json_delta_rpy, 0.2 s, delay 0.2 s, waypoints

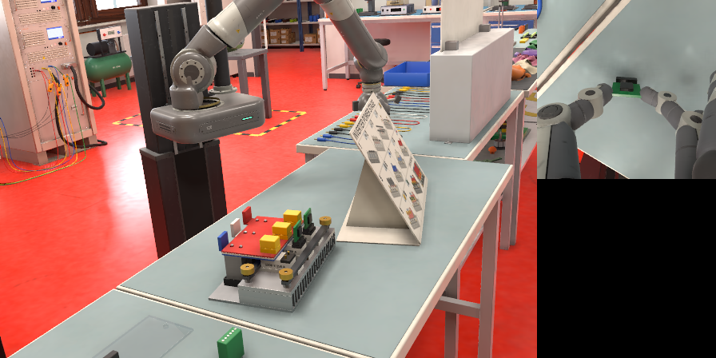R 220 532 52, 0 0 -100, 93 -36 0, 34, tips 0 -30 175, 30 108 170, 0 27 177, -30 104 172. Base. Camera 1519 -767 606, -78 53 -34, 58 81 -8

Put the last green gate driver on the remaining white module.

{"arm": {"position": {"x": 17.9, "y": -49.5, "z": 63.0}, "rotation": {"roll": 0.1, "pitch": 0.0, "yaw": 0.0}, "grip": 0.12, "thumb": {"thumb_x": 0.0, "thumb_y": 20.1, "thumb_z": -6.6}, "index": {"index_x": 0.0, "index_y": -4.0, "index_z": 1.8}, "middle": {"middle_x": 0.0, "middle_y": -30.7, "middle_z": -11.8}, "ring": {"ring_x": 0.0, "ring_y": -7.0, "ring_z": 4.0}}, "base": {"forward": 0.1, "left": 0.0, "turn_left": 0.0}}
